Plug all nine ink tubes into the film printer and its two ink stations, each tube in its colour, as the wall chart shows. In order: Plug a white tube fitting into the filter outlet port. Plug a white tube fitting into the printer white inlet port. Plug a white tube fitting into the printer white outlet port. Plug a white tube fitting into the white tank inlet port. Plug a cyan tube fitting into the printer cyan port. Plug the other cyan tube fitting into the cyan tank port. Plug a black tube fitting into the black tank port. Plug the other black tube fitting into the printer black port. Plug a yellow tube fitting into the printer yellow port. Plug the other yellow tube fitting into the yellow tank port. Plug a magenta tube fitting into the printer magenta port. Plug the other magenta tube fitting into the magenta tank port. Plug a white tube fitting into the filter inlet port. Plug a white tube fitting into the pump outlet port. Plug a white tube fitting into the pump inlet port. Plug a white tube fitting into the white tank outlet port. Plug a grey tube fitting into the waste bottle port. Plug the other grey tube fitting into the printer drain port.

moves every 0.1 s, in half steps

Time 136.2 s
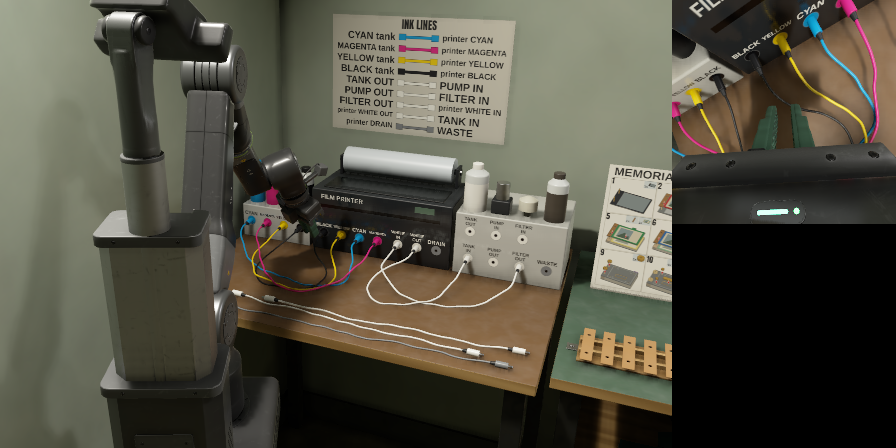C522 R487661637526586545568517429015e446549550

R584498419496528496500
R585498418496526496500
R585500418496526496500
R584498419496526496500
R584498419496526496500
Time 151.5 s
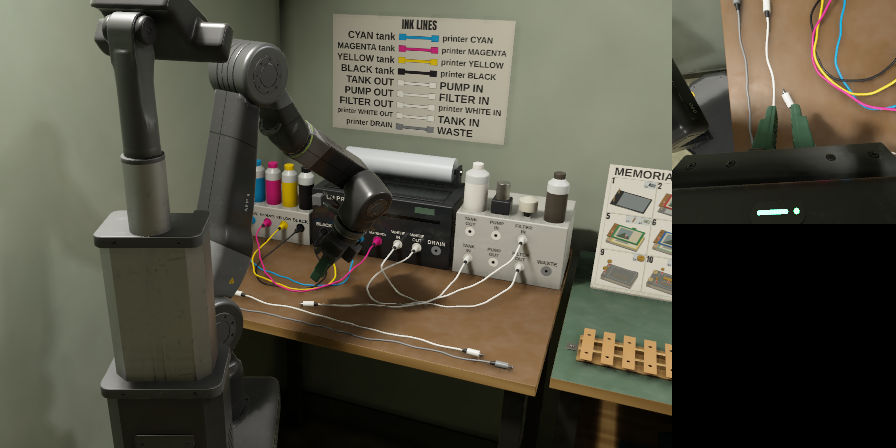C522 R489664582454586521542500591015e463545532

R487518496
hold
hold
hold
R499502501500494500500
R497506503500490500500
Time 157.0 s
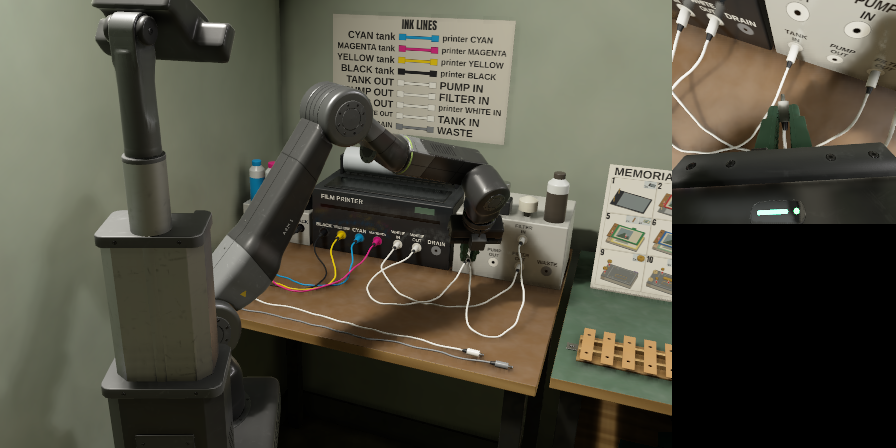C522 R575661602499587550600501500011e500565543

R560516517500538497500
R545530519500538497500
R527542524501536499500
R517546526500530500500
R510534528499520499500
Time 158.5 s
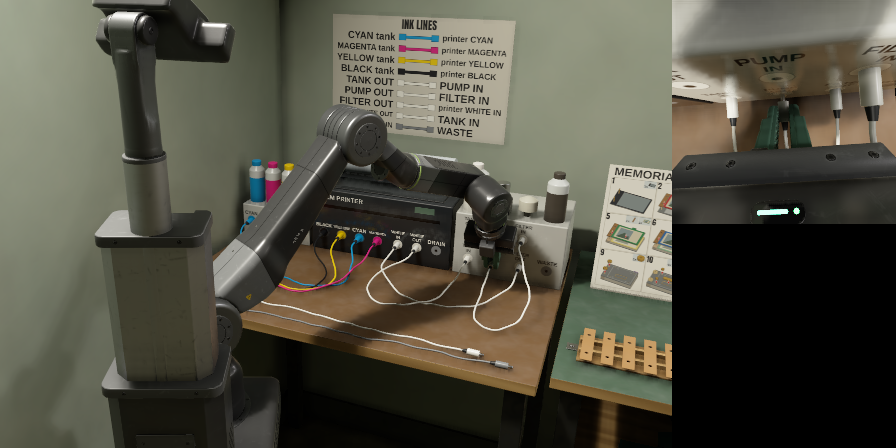C522 R593672616519587545592500460011e506577554

R505496515
R507496517
R508496521
hold
hold
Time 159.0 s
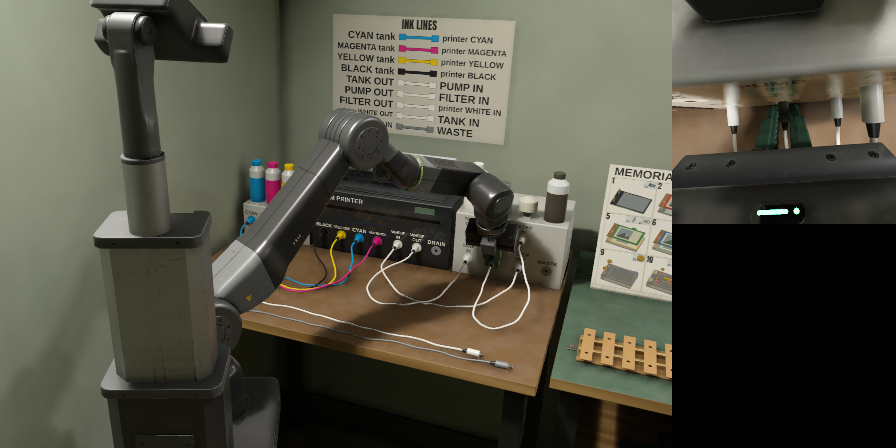C522 R594672618518588544592501461011e507579556

R500496503
R497496497
R497496497
R497496497
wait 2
R497496497501500499510
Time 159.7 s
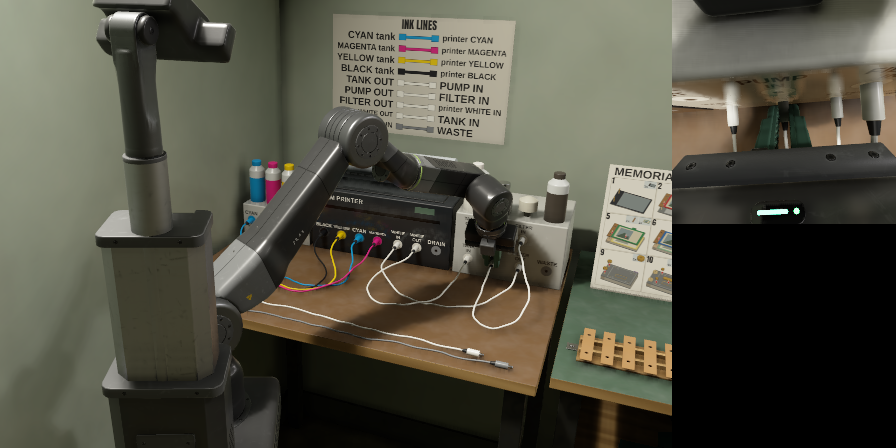C522 R594672618519587545592500460011e507578555

hold
R497496497500500500500
hold
hold
hold
hold
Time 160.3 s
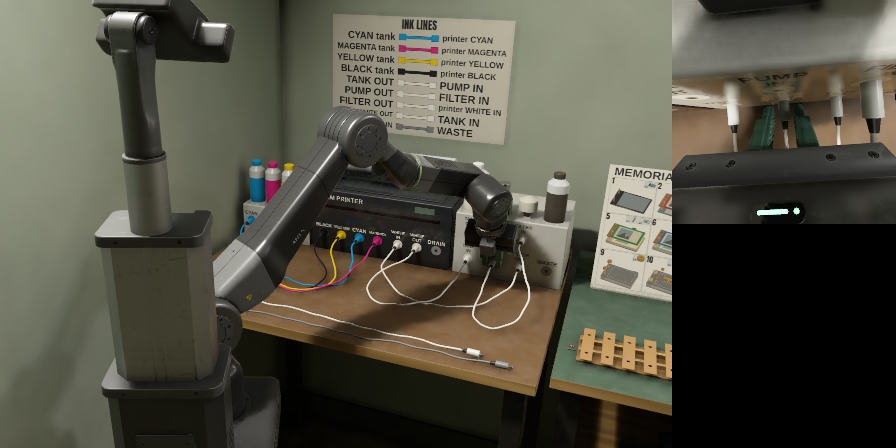C522 R593672618520587545592500460021e507578555

R497482494
R494460489
R491428481
R489406474500502500494
R485398463500506500500
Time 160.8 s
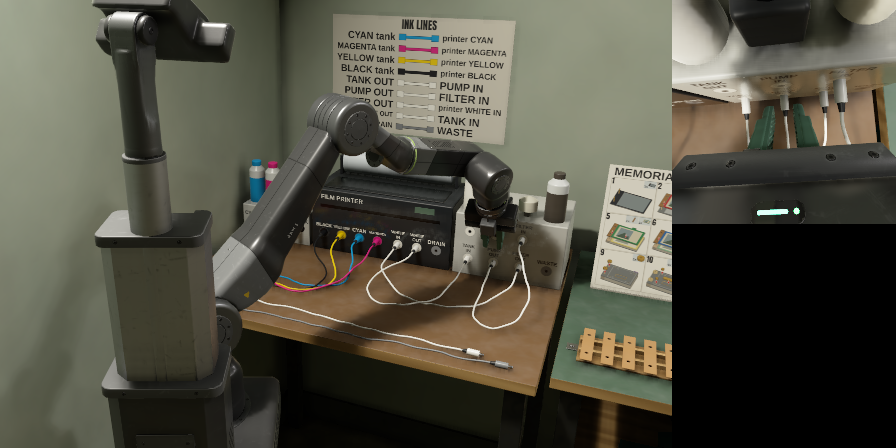C522 R592655613520587545591500459021e502571551

R482408451500514500500
R480438442501526499500
R478470437501534499500
R478492435500538500500
R480498436500538500500
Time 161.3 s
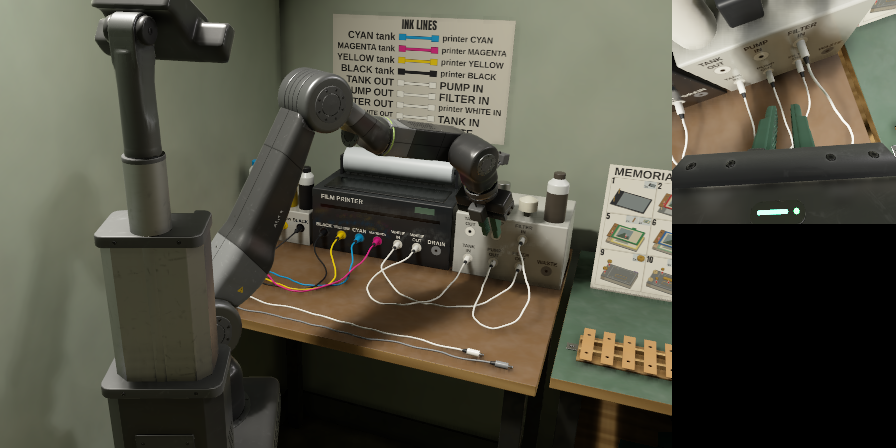C522 R587645597532586538577500436015e490558541

R480498436500538500500
R480498436499540501500
R478498437499540501500
R478498437500538500500
R478498435499538499500
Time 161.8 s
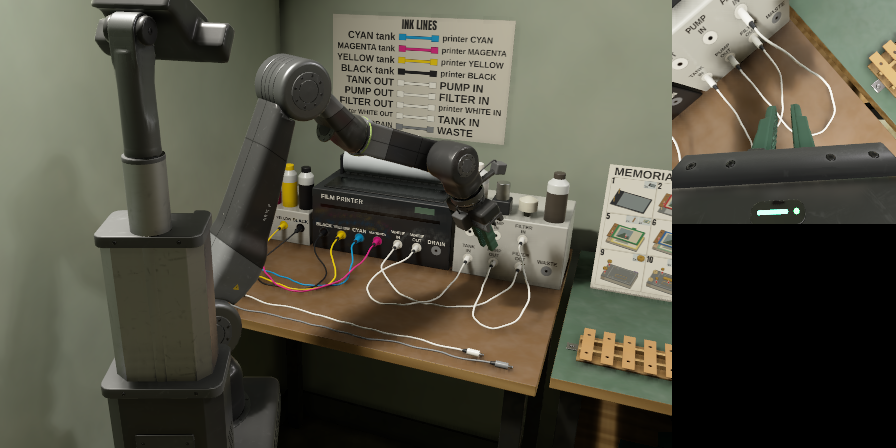C522 R582644580544587525549500413015e481551534

R478500435499540499500
R477500436500540500500
R477498436500540500500
R477498433500538500500
R477498433500538500500
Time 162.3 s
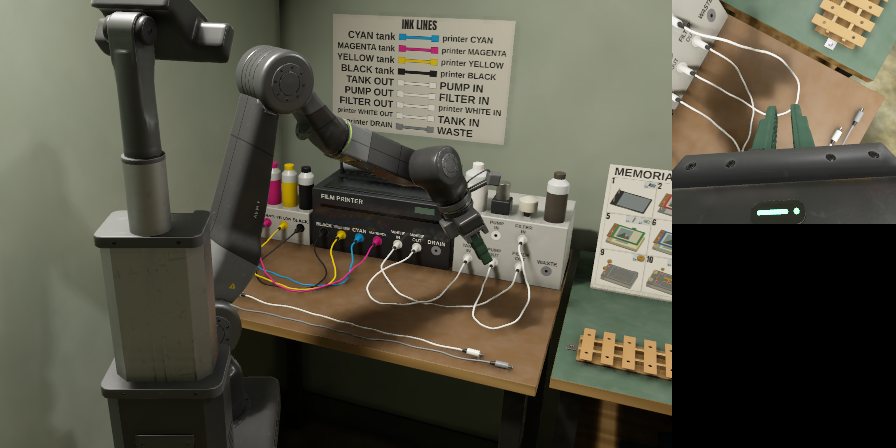C522 R576644563549587508515500401015e474547529

R477500433500540500500
R477504436500540500500
R476516438499540499500
R477530439499538499500
R479558443500538500500
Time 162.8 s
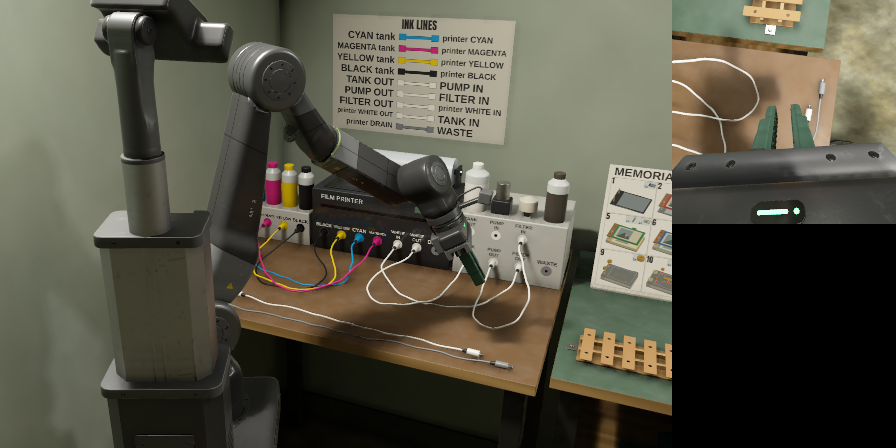C522 R570649546549586489478500402015e471545525

R482582449500536500500
R484596458499532501500
R485594465500526500500
R490574478500518500500
R492548490
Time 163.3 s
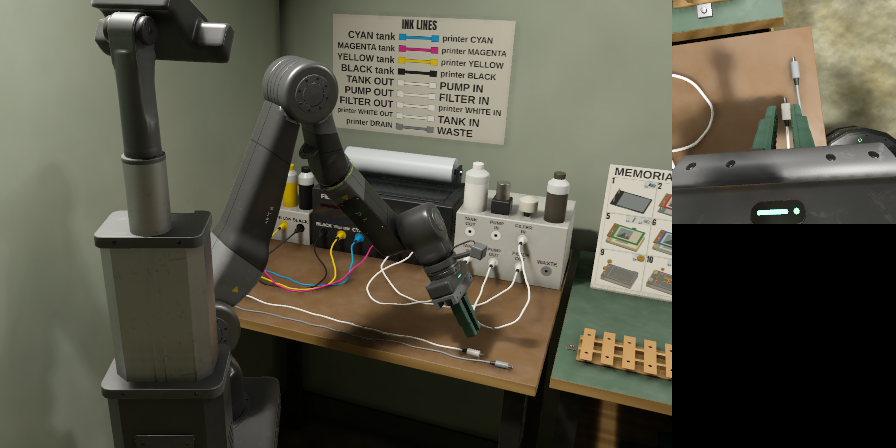C522 R567672537545587478456500410015e484552530

R496524499
hold
hold
hold
R501506499
R501516499
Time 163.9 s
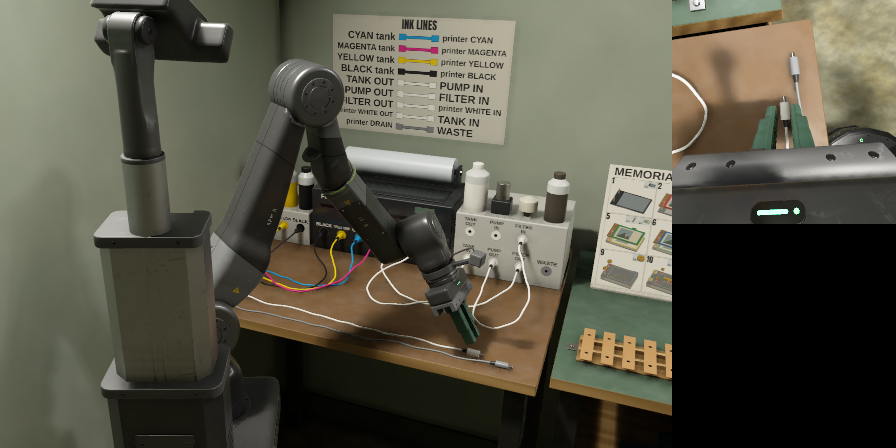C522 R567675536545587478456500410015e487553531

R501524499
R500526497
R499524499
R497518500
R497510500
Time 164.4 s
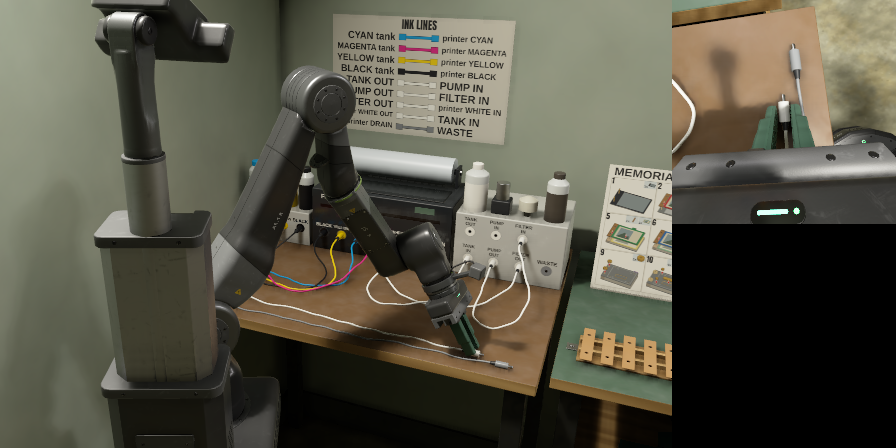C522 R567681536544587478456500410015e492556533

hold
hold
R500498500500500500485
hold
hold
hold
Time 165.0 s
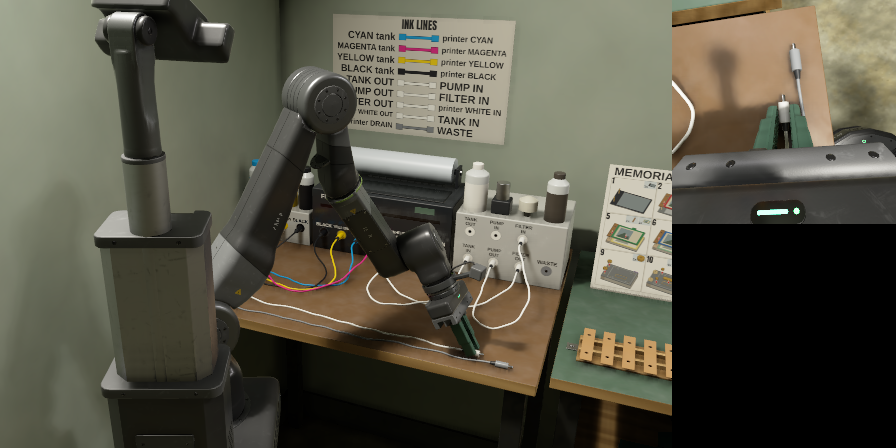C522 R568682536544587478456500410012e492556533

hold
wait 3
R497482500
R499460501
R500430508501492499500
R504408517500484500500
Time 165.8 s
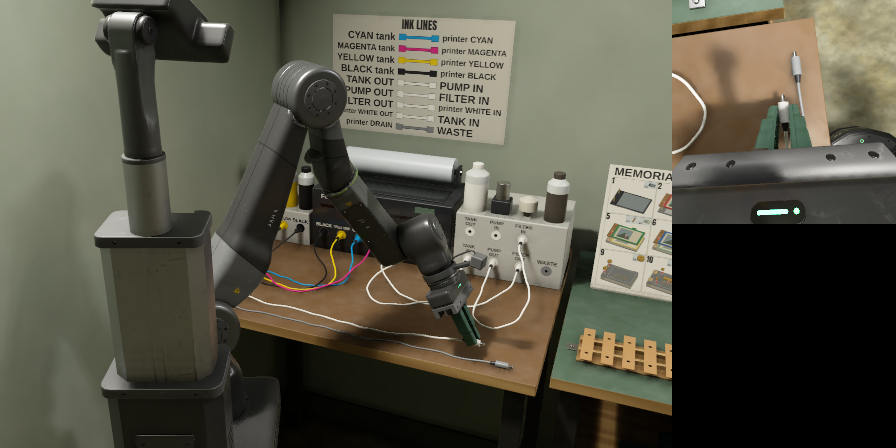C522 R568674537545587479458500409011e486553531

R505394524500478500500
R507396531500474500500
R511406539500468500500
R514422550500464500500
R517448559499462499500
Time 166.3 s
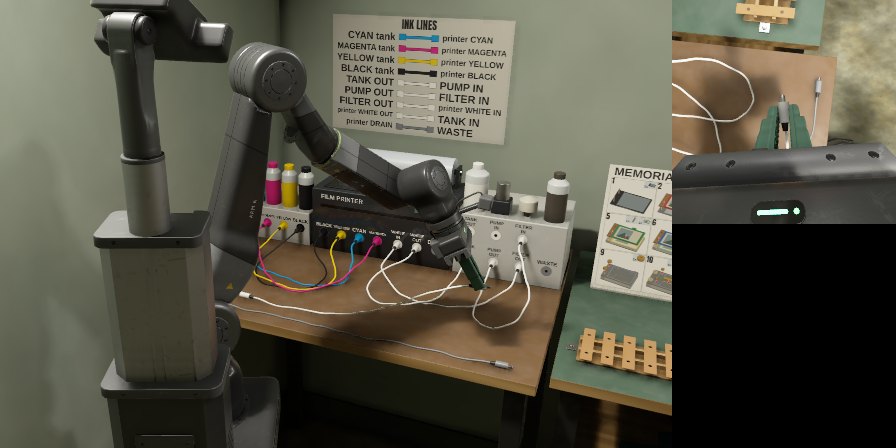C522 R571648547549587492483500401011e471545525

R519472566499462499500
R520490567500462500500
R519496568500462500500
R518498567500460500500
R518498567500460500500
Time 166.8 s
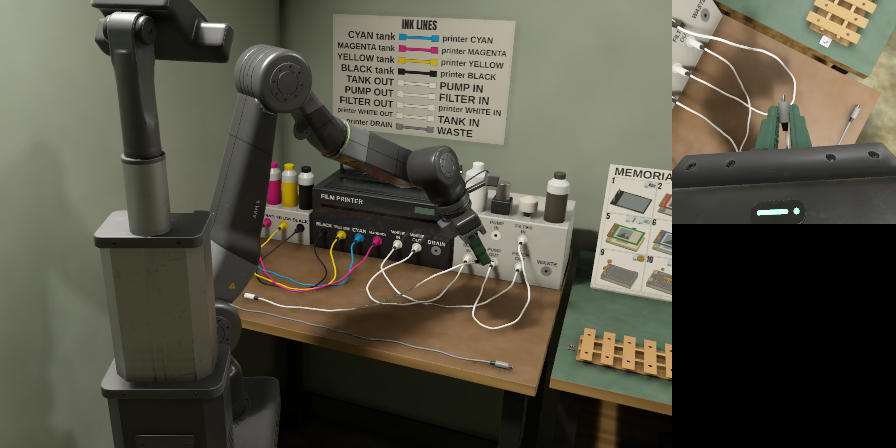C522 R576644563549587507515499401011e474547529

R518498567501462501500
R518500567501462501500
R518498567501462499500
R518498567501462499500
R515498567500460500500
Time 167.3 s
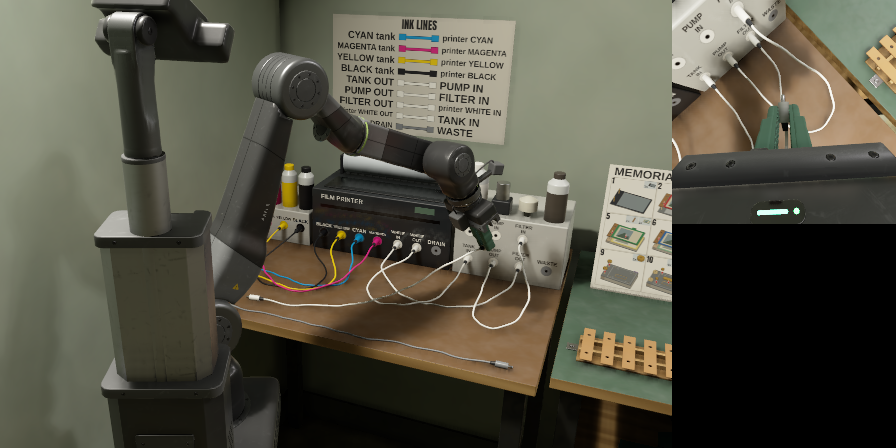C522 R581644583543587526552500415011e481551535

R516498566500460500500
R516498566500462500500
R516500566500462500500
R516510560500462500500
R514522553503462500500
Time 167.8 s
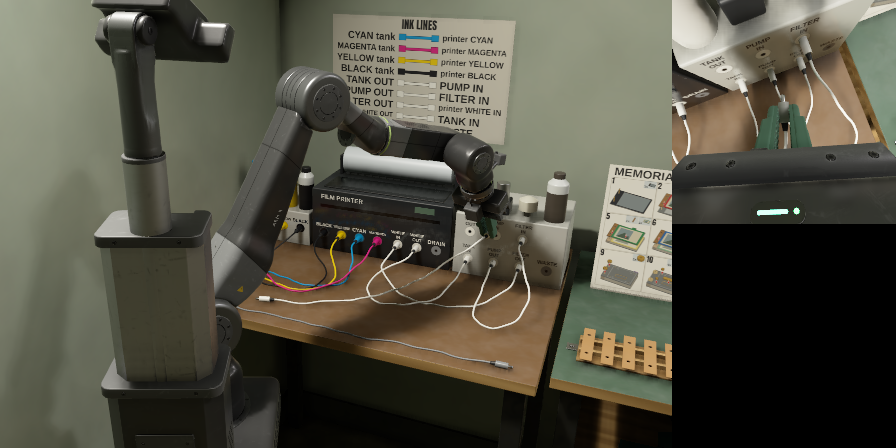C522 R586646601530587539579500439011e490558542

R514536545503464500500
R513544536500468500500
R513534530500478500500
R511516526500488500500
R505504515
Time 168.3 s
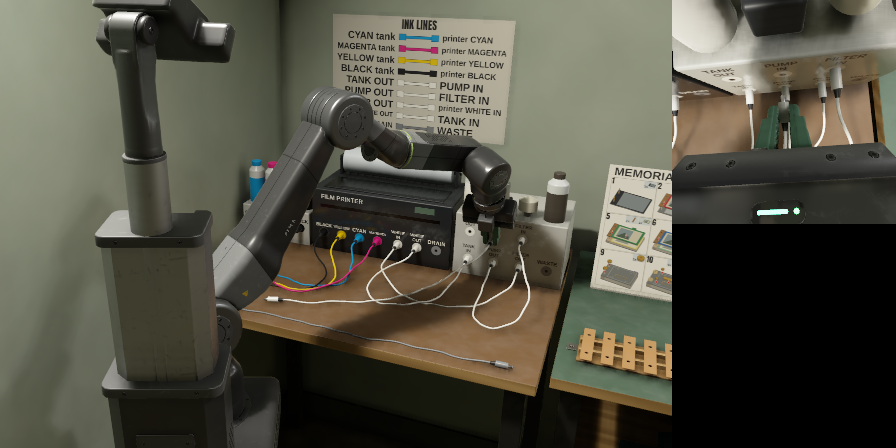C522 R590654611520587546592500460011e500568548

R499500504
hold
hold
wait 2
R505496507
R511496515
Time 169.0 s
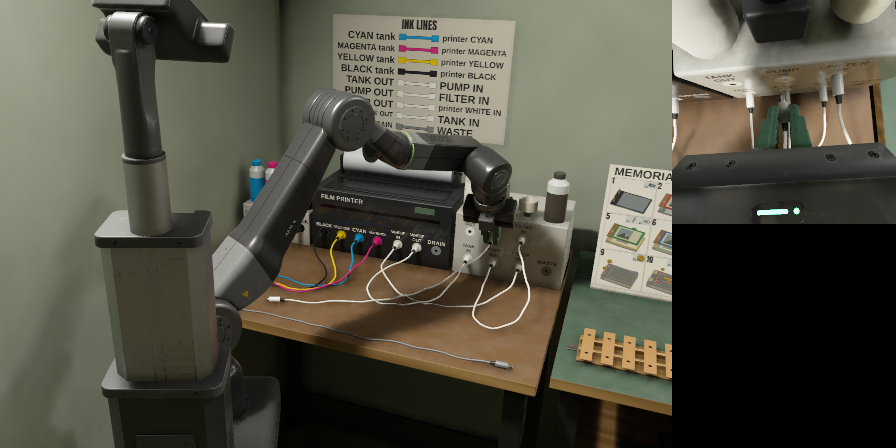C522 R591654613520587546592500460011e500569549

R512498519
R509496517501500499500
R505498515
R505496515
R508496518
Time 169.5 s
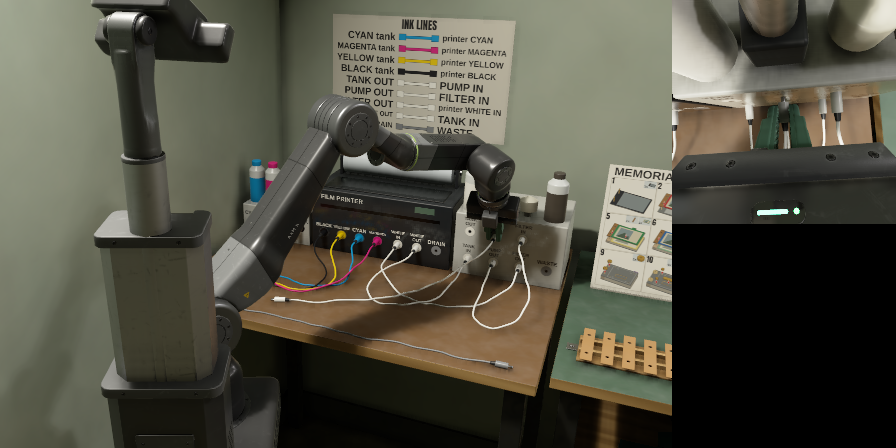C522 R593654617519587545592500460011e503572552

R509498519
R508498518
R505498512
R500496503
R497496497
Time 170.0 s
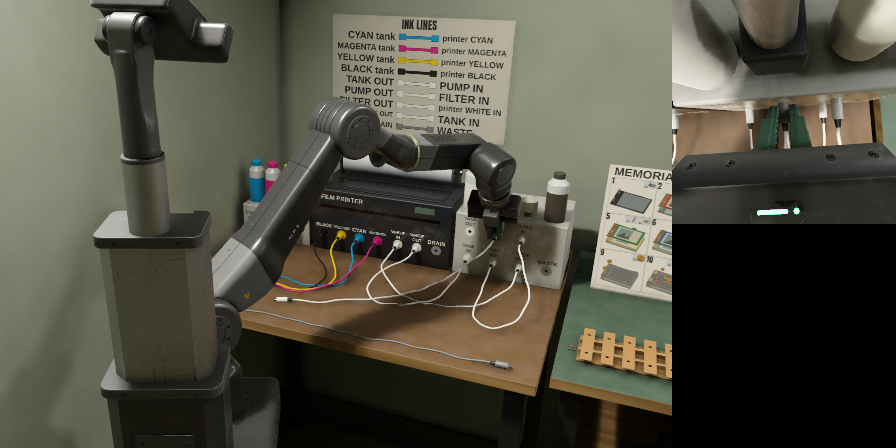C522 R594654618519587545592500460011e503573553

R496496496
hold
R497496497
hold
R497496497500500500510
hold
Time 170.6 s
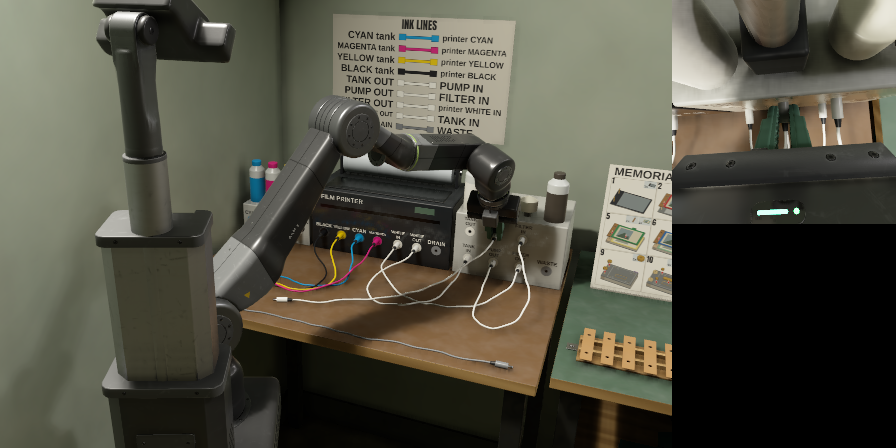C522 R594654618520587546592500460012e503572552

hold
hold
hold
hold
R494486489
R485470478500498500494
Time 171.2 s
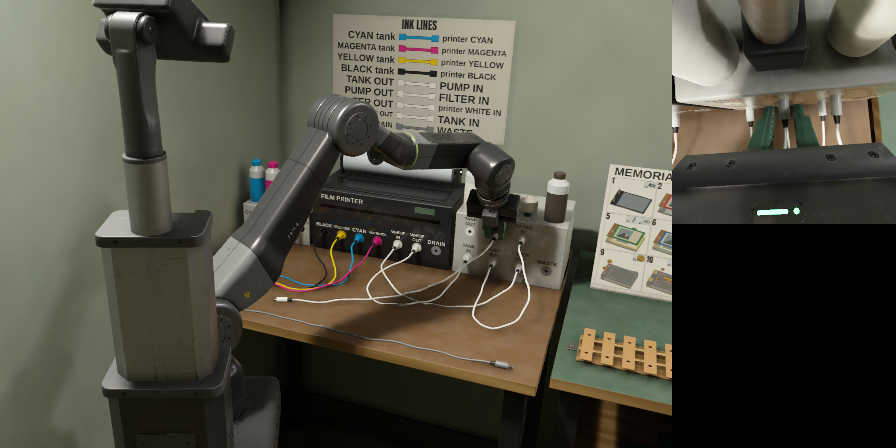C522 R593653617520587546592500460021e502571552

R461454462500492500500
R435452455500482500500
R411464458500472500500
R396484469500466500500
R391496474501462501500
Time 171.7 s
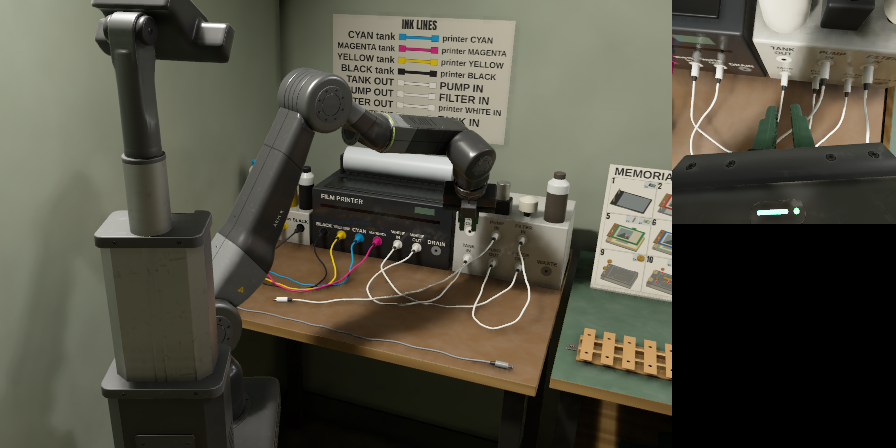C522 R575644608512586549598499478015e490558542

R390498476499460501500
R391500474499460501500
R390500476499460501500
R390500476499460501500
R388498475499460501500
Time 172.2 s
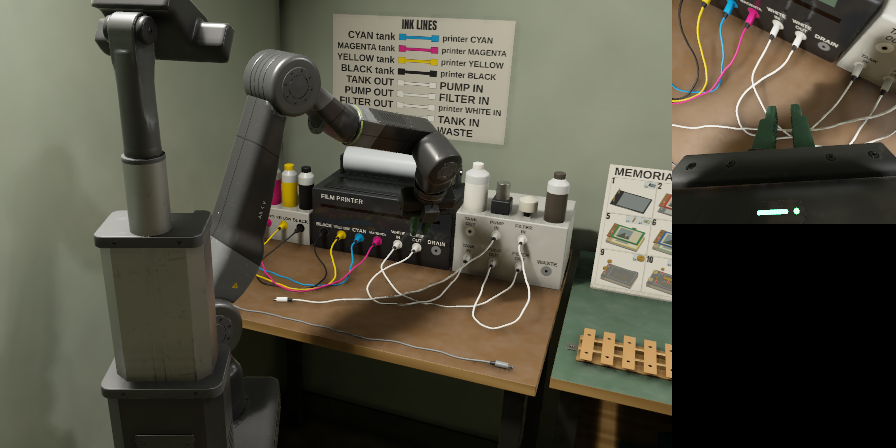C522 R543645601492587549598500518015e477549534

R388498475501460501500
R388500475501460501500
R391500474499460501500
R391498474499460501500
R390498473500460500500
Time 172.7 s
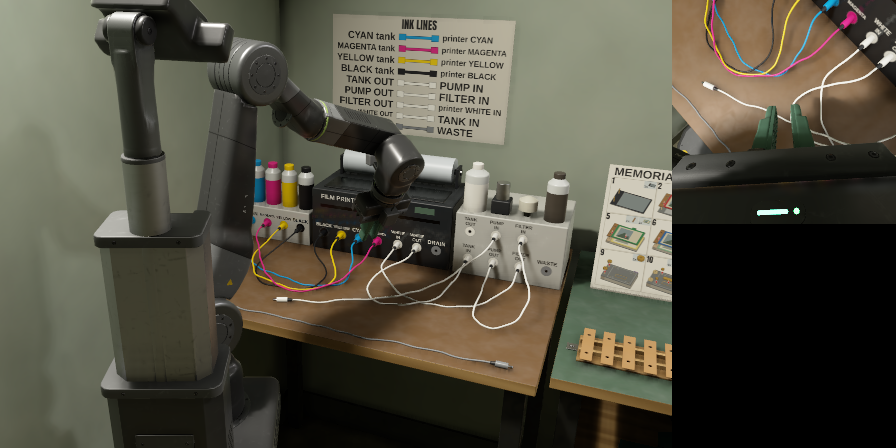C522 R514644594474586543586500552015e464544527

R391502472500460500500
R392508473499460501500
R394518474499462501500
R401538475499462501500
R408556476500462500500
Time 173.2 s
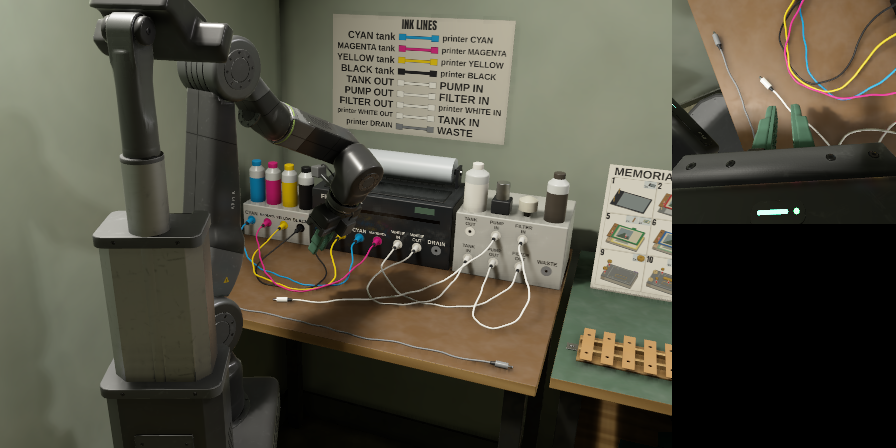C522 R489649587462587532565500576015e453541522

R420572481500466500500
R433576485500470500500
R454562488499478501500
R473540491499488501500
R486520495500494500500
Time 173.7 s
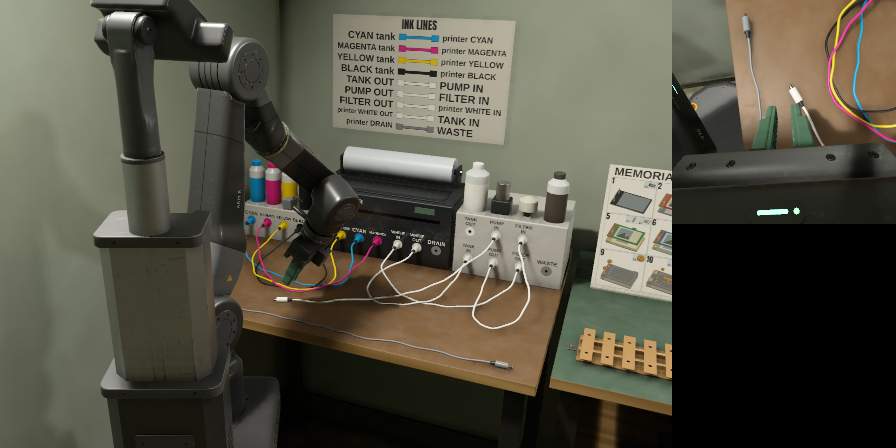C522 R473666583455587522545500589015e456543530

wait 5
R500500500
hold
R500500500
hold
hold
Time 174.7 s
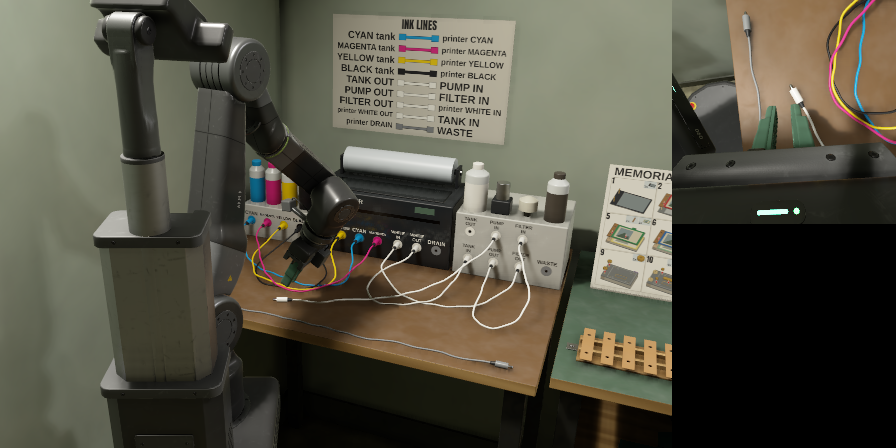C522 R473667583455587522544500590015e456543530

R497504503500494500500
R495508506500488500500
R493512510500482500500
R492514515500478500500
R492516515500476500500
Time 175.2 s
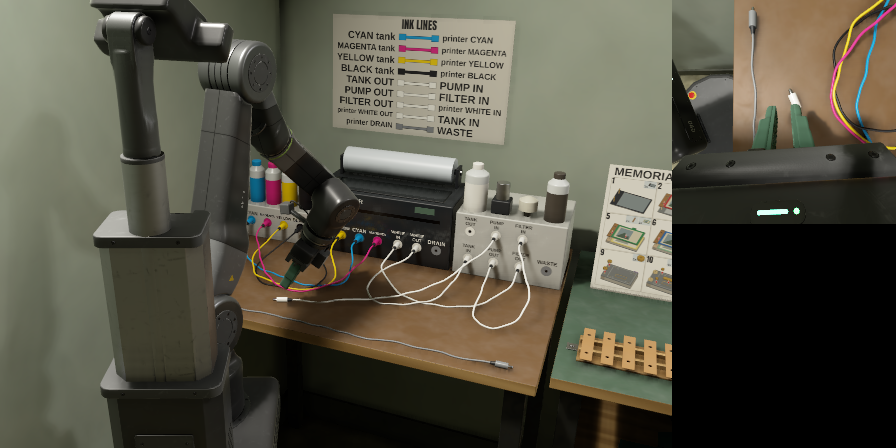C522 R472670586452587515531500595015e459545536

R491514513500474500500
R491514513500474500500
R492516515500476500500
R491518513500476500500
R492518512500478500500
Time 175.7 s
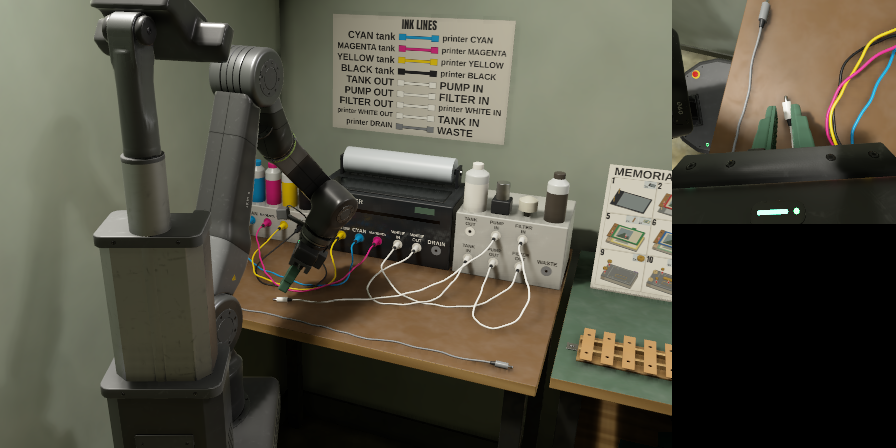C522 R470674590450587503507500600015e461549545

R495524509500486500500
R497530503500494500500
R500530500
R499526499
R499516499
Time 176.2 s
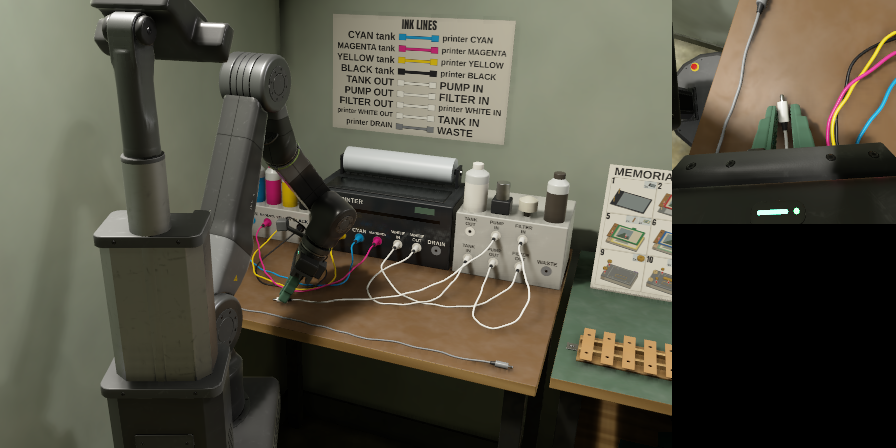C522 R470682591450586501503501600015e464552552

hold
hold
R500498497501500499485
hold
hold
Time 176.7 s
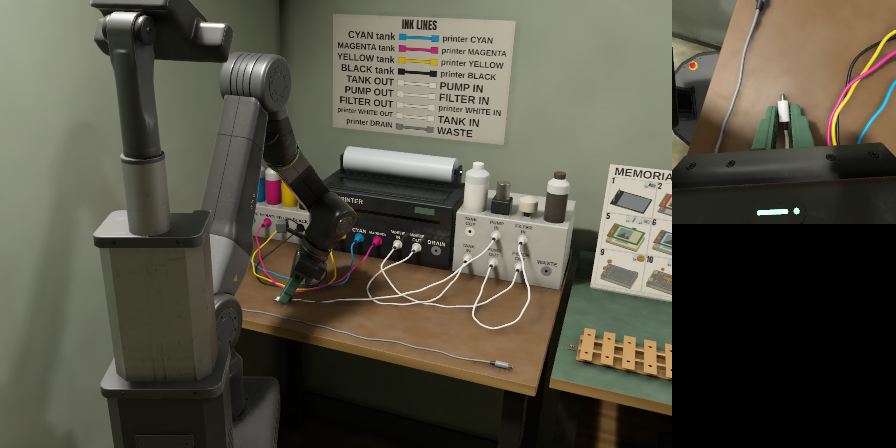C522 R470682591450587501503500600015e464553553

hold
hold
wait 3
R499482499
R500462500500502500500
R514436502500510500500
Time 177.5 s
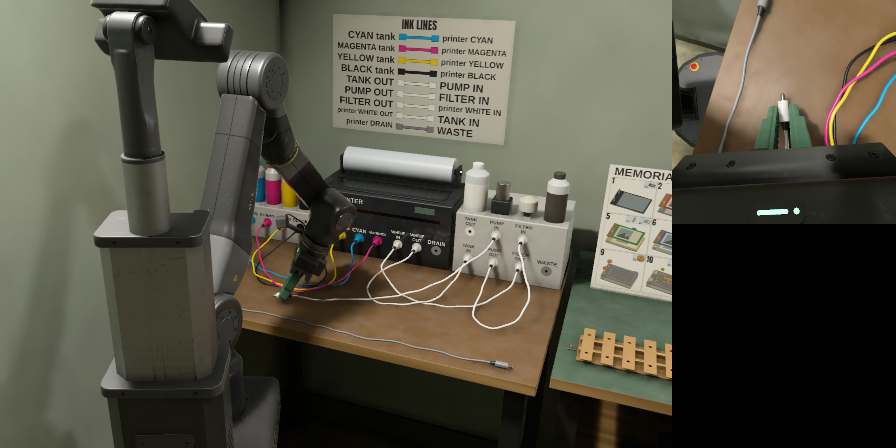C522 R470678591450587502503500600012e462551550

R530416506501522501500
R543408506501530501500
R550414507500536500500
R559430510500538500500
R564446512500538500500
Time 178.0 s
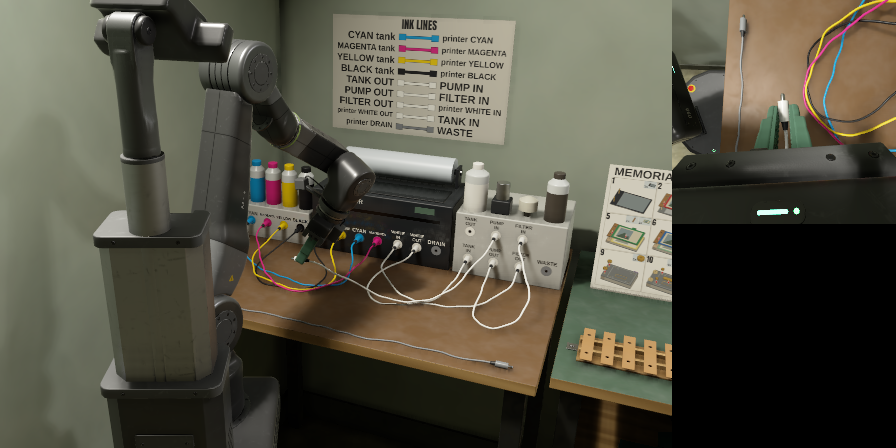C522 R482656593453587516531500595012e459545534

R572466516500536500500
R576482517500536500500
R580494516500538500500
R580498516500538500500
R582500517500538500500
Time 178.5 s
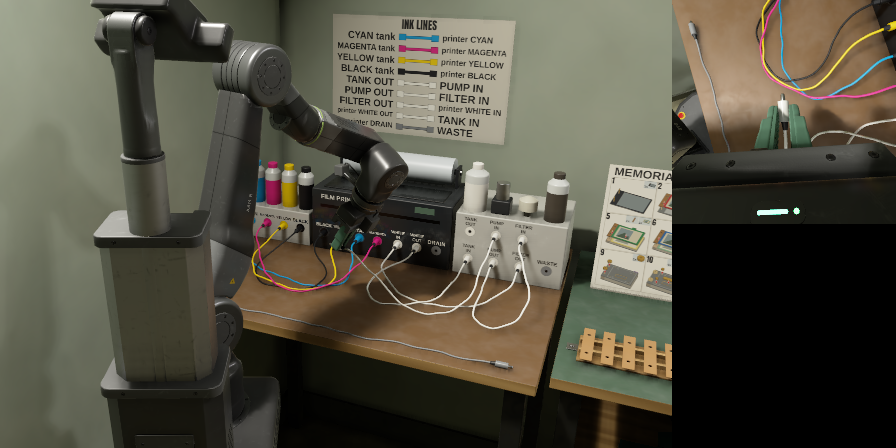C522 R501651597459586530559500581012e466546534

R583500516500538497500
R581500514500538497500
R583498516501538499500
R583498516500538500500
R583498516500538500500
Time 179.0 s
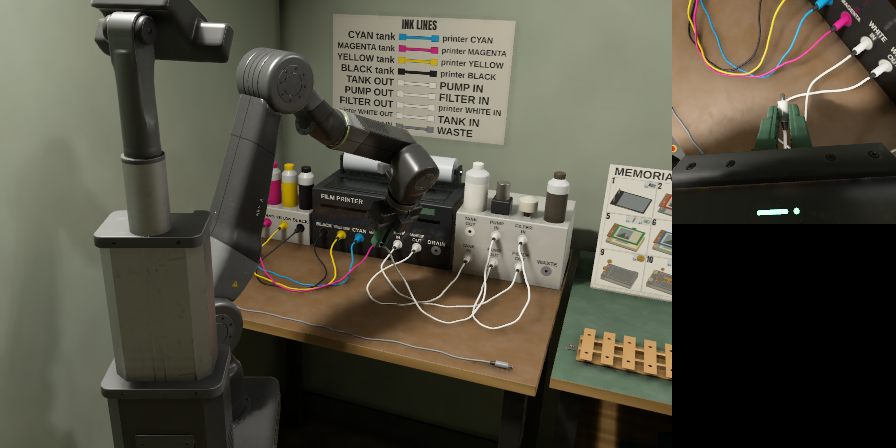C522 R526652602474587543585500552012e474549536

R581500514501538499500
R583500513501538499500
R583498513500538500500
R584498514499538499500
R584498514500538497500
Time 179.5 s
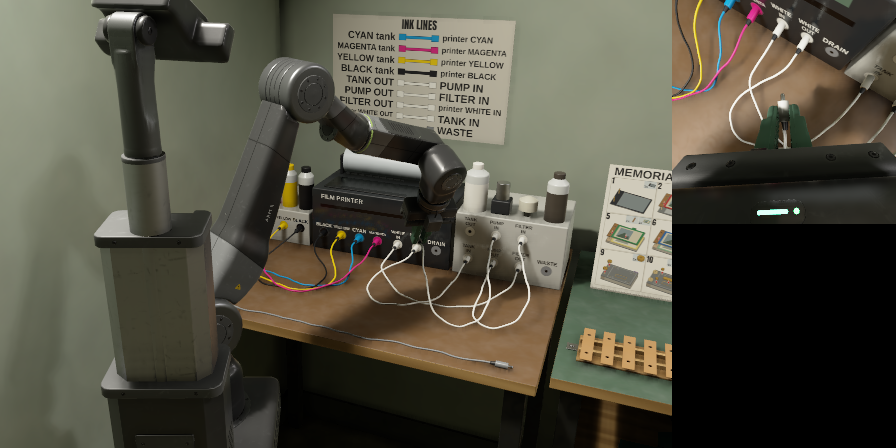C522 R547652606488587549597501522012e483554540

R581500514501538499500
R580498513501538499500
R577500513501538499500
R562502515499538499500
R546506520499538499500
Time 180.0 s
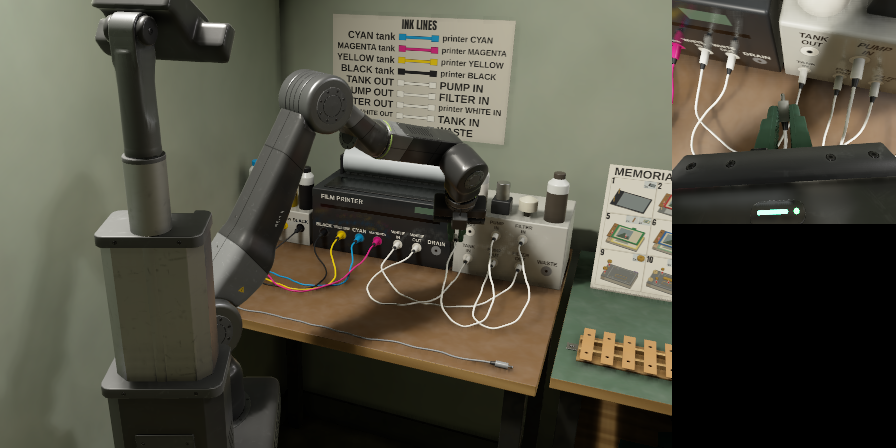C522 R570652610508587549599501484012e491559544

R528510525501536499500
R515512525501532499500
R510508525500522500500
R508502526500510500500
R507500517501504499500
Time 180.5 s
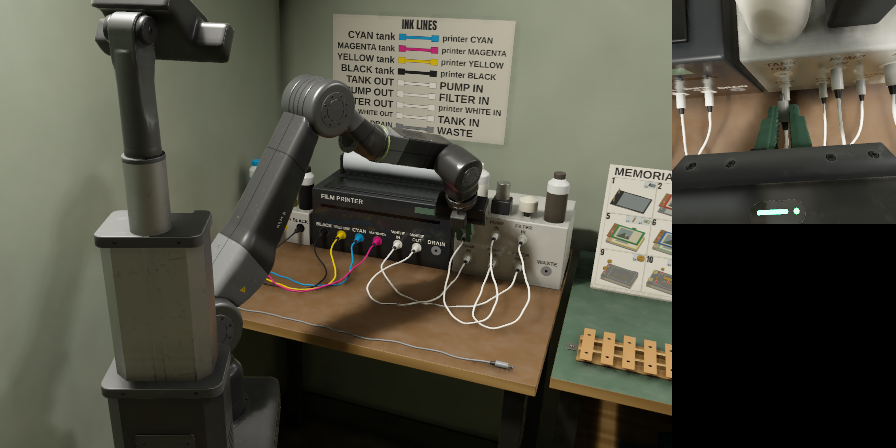C522 R576655618519587546592501461012e491563549

hold
hold
hold
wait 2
R497496497
hold
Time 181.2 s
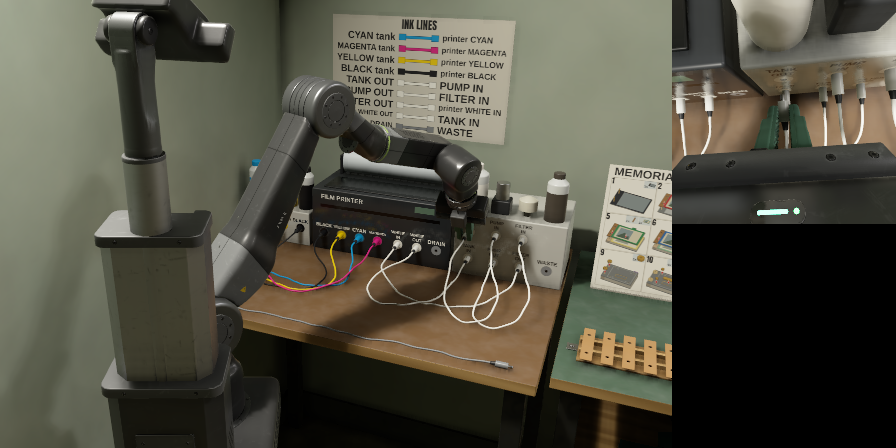C522 R576655618520586546592500460012e491563550

hold
hold
R505498507499500501500
R511498515
R511500518
R508498515
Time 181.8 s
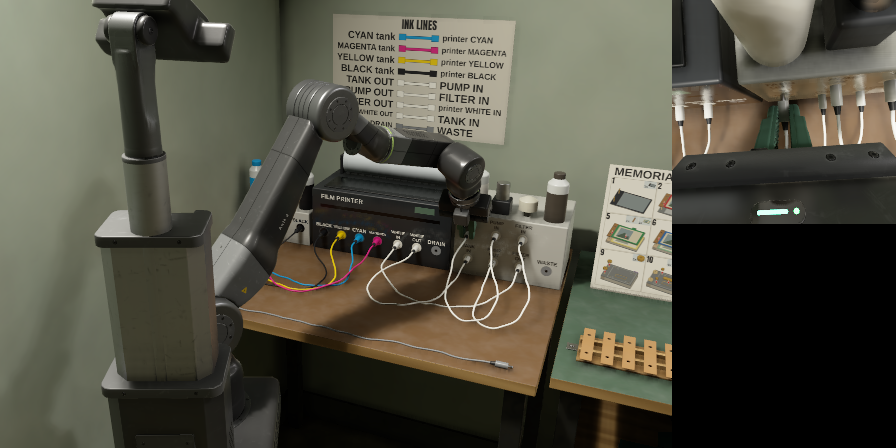C522 R578655622519587546592501460012e493565552

R505496515
R505498515
R507498517501500499500
R508498518
R508498518
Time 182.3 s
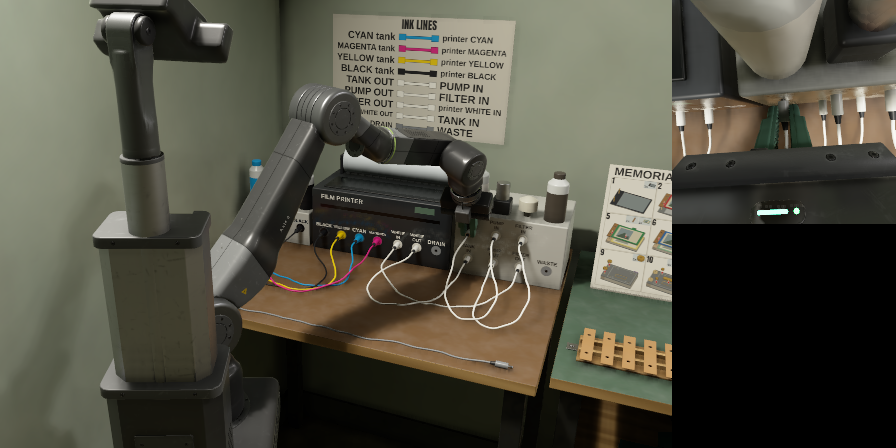C522 R579655623518588544592501460012e494567554

R505498512
R500498503
R497498497
hold
R497496497
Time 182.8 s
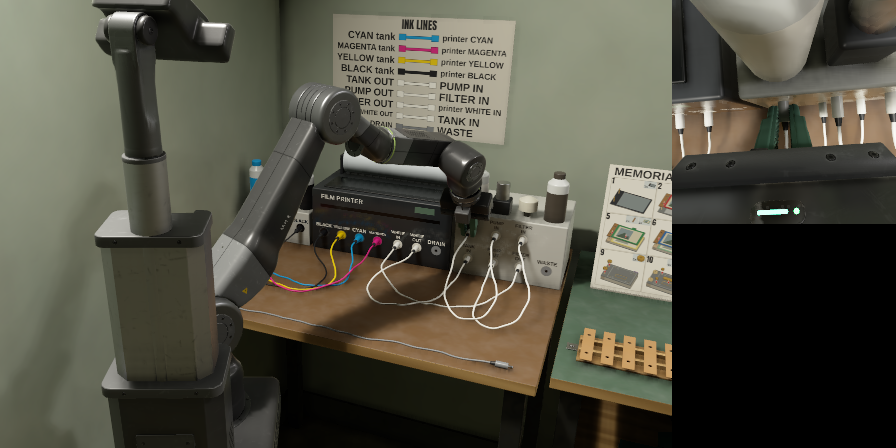C522 R579655624520587545592500460012e494567554

R497496497
hold
R497496497500500500510
hold
hold
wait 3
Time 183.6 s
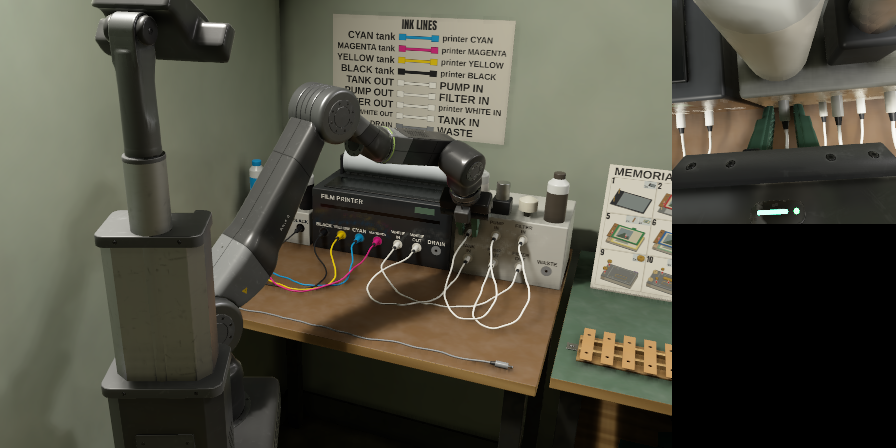C522 R579654624520587545592500460022e494566553

hold
hold
R494486489
R490472475501502499494
R488454451501508499500
R485448430500516500500
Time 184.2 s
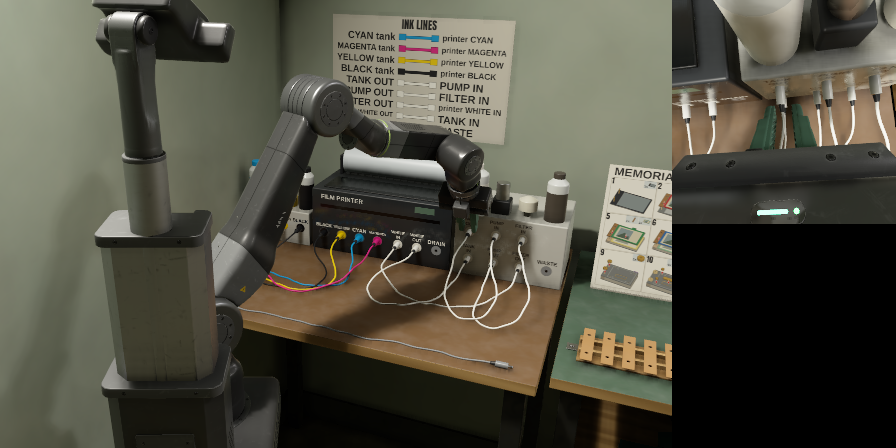C522 R578648617522587545590500456016e491562549

R490462418500526500500
R496484418500534500500
R502496421500538500500
R503496422500538500500
R502498421499538499500
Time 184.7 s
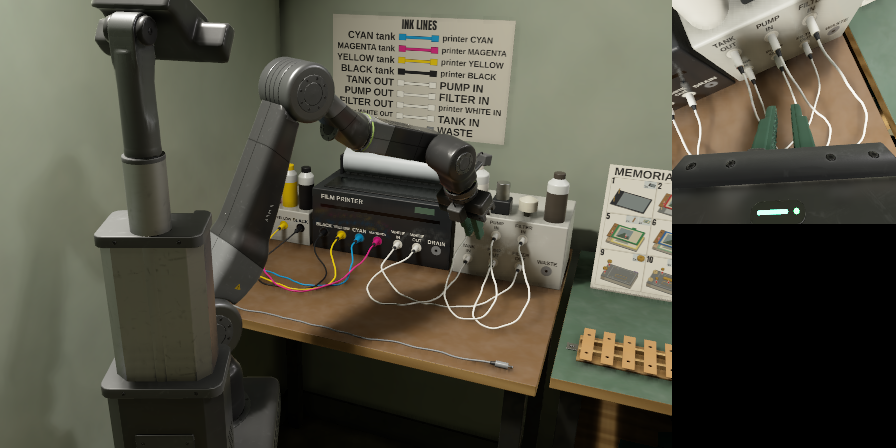C522 R578644595535586536571500430016e482553538

R502500421499538499500
R500498422500538500500
R500498422500538500500
R500498419500538500500
R502498421499536499500
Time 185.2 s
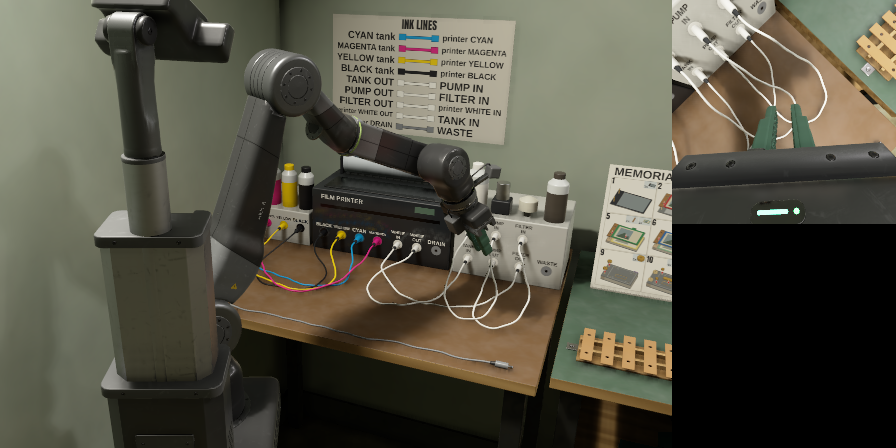C522 R578644576545586523546501411016e477549531

R499500421497536500500
R499498421500538500500
R499498421500538500500
R500500419500538500500
R499502421499538499500
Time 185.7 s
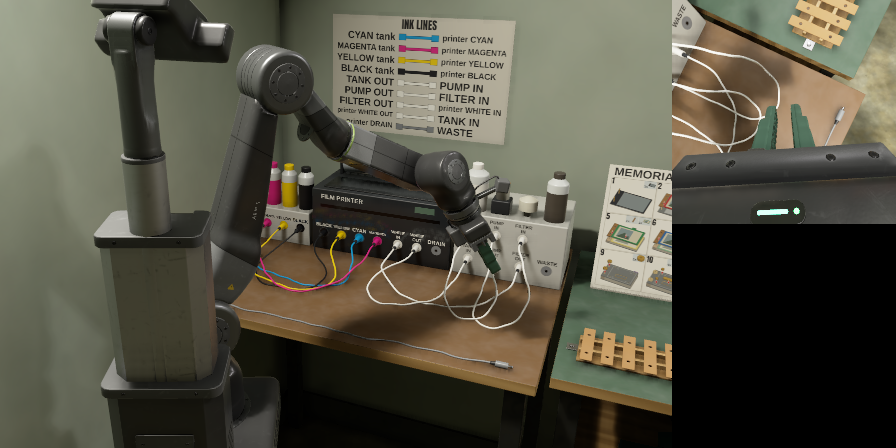C522 R579645552550587505509501400016e474547526

R499504421499538499500
R498518425500538500500
R499538426500538500500
R498562434500534500500
R498582442499532499500
